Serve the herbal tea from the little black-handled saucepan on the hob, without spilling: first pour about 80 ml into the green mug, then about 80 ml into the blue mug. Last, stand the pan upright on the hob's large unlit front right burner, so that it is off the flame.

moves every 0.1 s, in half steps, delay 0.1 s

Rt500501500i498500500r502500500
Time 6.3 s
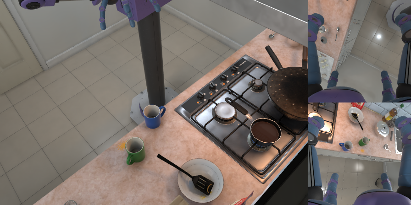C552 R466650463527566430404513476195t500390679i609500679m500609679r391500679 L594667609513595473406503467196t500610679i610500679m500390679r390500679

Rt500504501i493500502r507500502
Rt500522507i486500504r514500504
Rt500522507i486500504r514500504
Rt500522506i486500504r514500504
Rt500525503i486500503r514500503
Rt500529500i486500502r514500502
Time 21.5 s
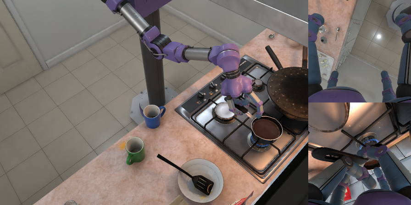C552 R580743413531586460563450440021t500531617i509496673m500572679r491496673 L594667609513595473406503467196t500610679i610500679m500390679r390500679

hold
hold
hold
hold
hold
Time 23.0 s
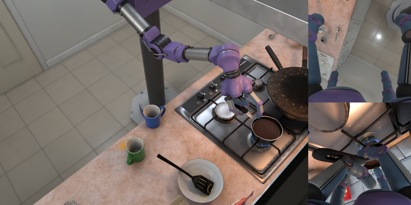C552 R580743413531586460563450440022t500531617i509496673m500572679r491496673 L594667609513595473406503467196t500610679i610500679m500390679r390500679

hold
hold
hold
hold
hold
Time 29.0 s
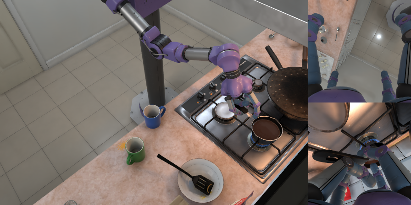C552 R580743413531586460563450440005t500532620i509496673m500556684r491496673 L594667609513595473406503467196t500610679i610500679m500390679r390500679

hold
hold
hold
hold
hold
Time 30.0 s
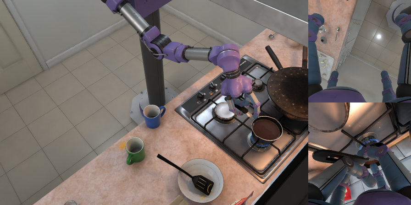C552 R580743413531586460563450440005t500532620i509496673m500556684r491496673 L594667609513595473406503467196t500610679i610500679m500390679r390500679

hold
hold
hold
hold
hold
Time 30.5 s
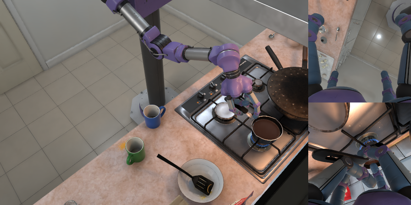C552 R580743413531586460563450440005t500532620i509496673m500556684r491496673 L594667609513595473406503467196t500610679i610500679m500390679r390500679

hold
hold
hold
hold
hold
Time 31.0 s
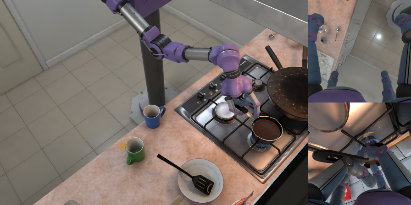C552 R580743413531586460563450440005t500532620i509496673m500556684r491496673 L594667609513595473406503467196t500610679i610500679m500390679r390500679

hold
hold
hold
hold
hold
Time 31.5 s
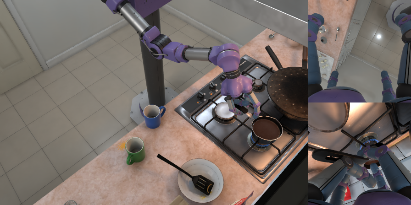C552 R580743413531586460563450440005t500532620i509496673m500556684r491496673 L594667609513595473406503467196t500610679i610500679m500390679r390500679

hold
hold
hold
hold
hold
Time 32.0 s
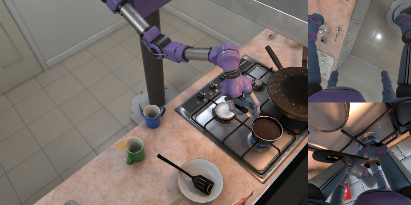C552 R580743413531586460563450440005t500531620i509496673m500556684r491496673 L594667609513595473406503467196t500610679i610500679m500390679r390500679

hold
hold
hold
hold
hold
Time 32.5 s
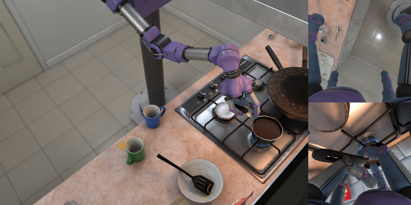C552 R580743413531586460563450440005t500532620i509496673m500556684r491496673 L594667609513595473406503467196t500610679i610500679m500390679r390500679

hold
hold
hold
hold
hold
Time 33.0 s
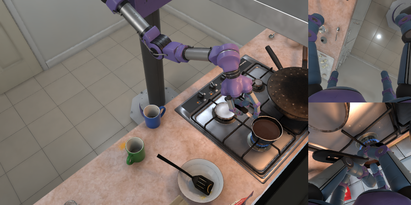C552 R580743413531586460563450440005t500531620i509496673m500556684r491496673 L594667609513595473406503467196t500610679i610500679m500390679r390500679

hold
hold
hold
hold
hold
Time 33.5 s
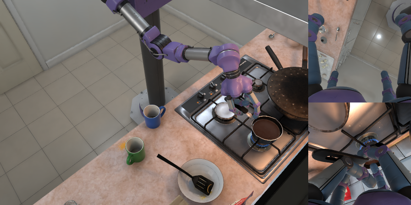C552 R580743413531586460563450440005t500532620i509496673m500556684r491496673 L594667609513595473406503467196t500610679i610500679m500390679r390500679

hold
hold
hold
hold
hold
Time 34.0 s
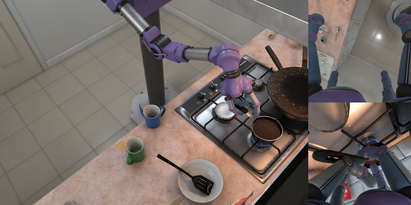C552 R580743413531586460563450440005t500532620i509496673m500556684r491496673 L594667609513595473406503467196t500610679i610500679m500390679r390500679

hold
hold
hold
hold
hold
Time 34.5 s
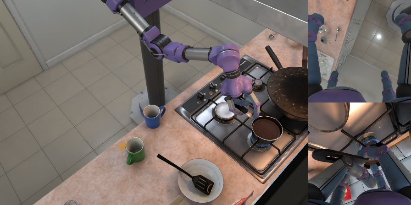C552 R580743413531586460563450440005t500532620i509496673m500556684r491496673 L594667609513595473406503467196t500610679i610500679m500390679r390500679

hold
hold
hold
hold
hold
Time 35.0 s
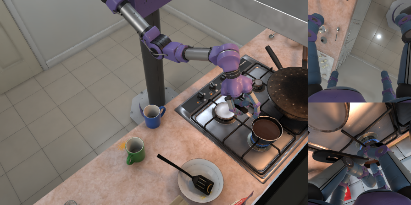C552 R580743413531586460563450440005t500531620i509496673m500556684r491496673 L594667609513595473406503467196t500610679i610500679m500390679r390500679

hold
hold
hold
hold
hold
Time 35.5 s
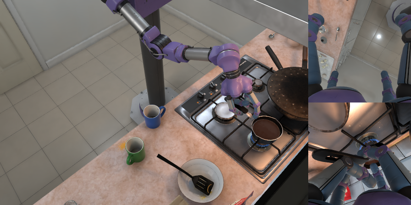C552 R580743413531586460563450440005t500532620i509496673m500556684r491496673 L594667609513595473406503467196t500610679i610500679m500390679r390500679

hold
hold
hold
hold
hold
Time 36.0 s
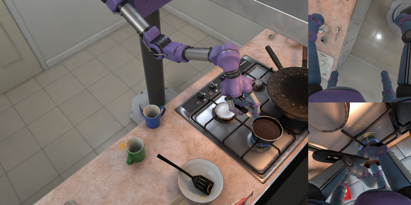C552 R580743413531586460563450440005t500532620i509496673m500556684r491496673 L594667609513595473406503467196t500610679i610500679m500390679r390500679

hold
hold
Rt500503502m500497501
Rt500504502m500487498
Rt500505502m500494501
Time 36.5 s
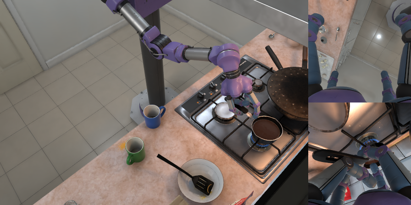C552 R580743413531586460563450440002t500534620i509497673m500555685r491497673 L594667609513595473406503467196t500610679i610500679m500390679r390500679

Rt500503503m500494501
Rt500498500m500494501
Rt500493507m500494501
Rt500493507i491503494m500494501
Rt500493507m500494501
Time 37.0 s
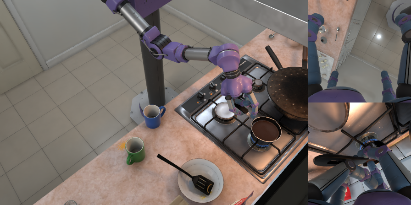C552 R580744413531586460563450440000t500535622i509496673m500544686r491496673 L594667609513595473406503467196t500610679i610500679m500390679r390500679

hold
hold
hold
Rt500502500m500493500
Rt500504498m500494500
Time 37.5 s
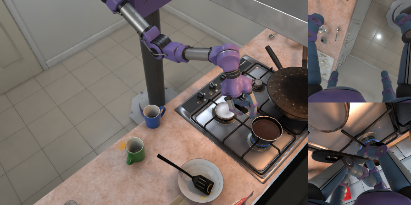C552 R580743413531586460563450440000t500533622i510496673m500540687r491496673 L594667609513595473406503467196t500610679i610500679m500390679r390500679

Rt500503491
Rt500499497m500497499
Rt500495504r508504494
Rt500494506i490504493
hold
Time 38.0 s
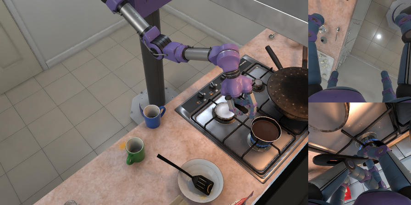C552 R580743413531586460563450440000t500535616i510495673m500538687r491495673 L594667609513595473406503467196t500610679i610500679m500390679r390500679

hold
hold
hold
hold
hold
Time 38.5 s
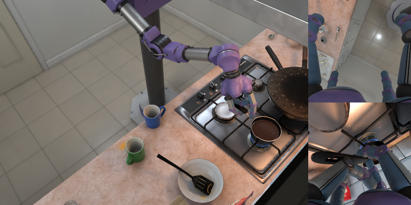C552 R580743413531586460563450440000t500533617i510494673m500537687r491495673 L594667609513595473406503467196t500610679i610500679m500390679r390500679

hold
hold
hold
hold
R492488496496496498500
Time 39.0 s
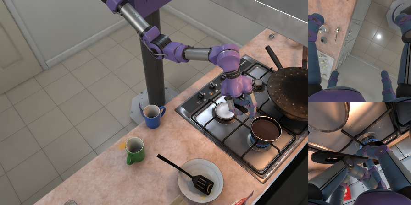C552 R580743413531586460563450440000t500533616i510494673m500537687r491494673 L594667609513595473406503467196t500610679i610500679m500390679r390500679

R482478488496492498500
R468466478498490497500
R454458471499486498500
R437448460499484498500
R423446453499480498500
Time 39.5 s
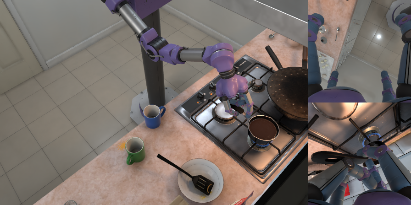C552 R571735408534587463569451447000t500533617i510494673m500537687r491495673 L594667609513595473406503467196t500610679i610500679m500390679r390500679

R412450448499480498500
R405456448499480498500
R402462450500480500500
R398468453500480500500
R397474454500480500500
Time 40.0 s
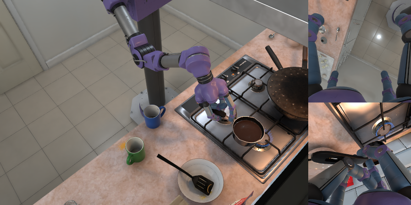C552 R547725395538587470578452460000t500533616i510494673m500537687r491495673 L594667609513595472406503467196t500610679i610500679m500390679r390500679

R396480456501482502500
R397482461501482502500
R399484464503484501500
R397488465500484500500
R397490468500484500500
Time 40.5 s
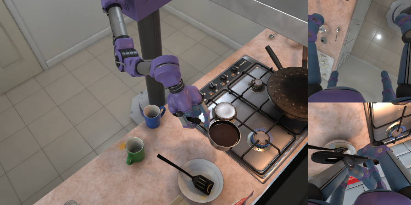C552 R520721385539589478585456472000t500533617i510494673m500537687r491495673 L594667609513595472406503467196t500610679i610500679m500390679r390500679

R399492471501484502500
R400490473501486502500
R401492475501486502500
R398492477500486500500
R399492479500486500500
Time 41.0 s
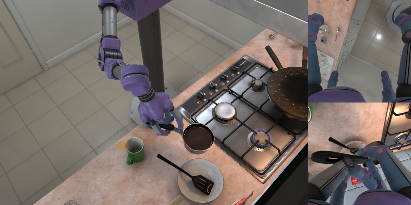C552 R494720379539591484590459484000t500533616i510494673m500537687r491495673 L594667609513595473406503467196t500610679i610500679m500390679r390500679

R400492480499486498500
R401492482499488498500
R400492483500488500500
R401494485500488500500
R402494486502488499500
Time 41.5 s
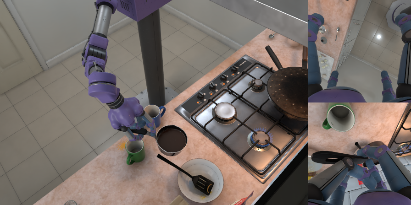C552 R468719374538592489592461495000t500533617i510495673m500538687r490495673 L594667609513595473406503467196t500610679i610500679m500390679r390500679

R401496489502488499500
R402496491499488498500
R403498492499488498500
R402498494500488500500
R407500495500488500500
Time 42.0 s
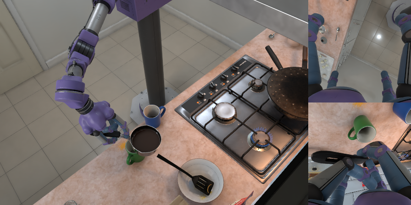C552 R443719372538592494593463505000t500533616i510495673m500538687r490495673 L594667609513595473406503467196t500610679i610500679m500390679r390500679

R411502497500490500500
R422502499500492500500
R435502500499494498500
R455502501499494498500
R468500502
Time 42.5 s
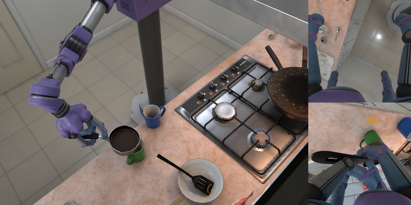C552 R424721372536593496593464512000t500533617i510495673m500538687r490495673 L594667609513595473406503467196t500610679i610500679m500390679r390500679

R484498501
hold
R500496500501500497500
hold
hold
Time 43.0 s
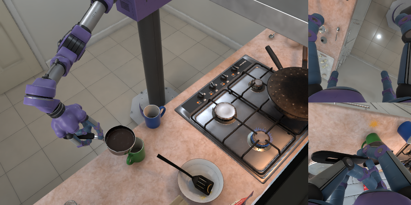C552 R422721372536593496593465512000t500533616i510495673m500538687r490495673 L594667609513595473406503467196t500610679i610500679m500390679r390500679

hold
hold
hold
hold
hold
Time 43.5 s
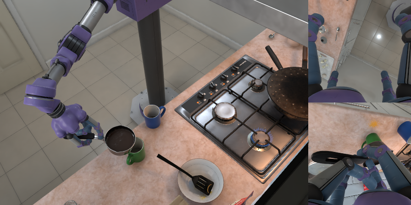C552 R422721372536593496593465512000t500533617i510495673m500538687r490495673 L594667609513595473406503467196t500610679i610500679m500390679r390500679

hold
hold
hold
hold
hold
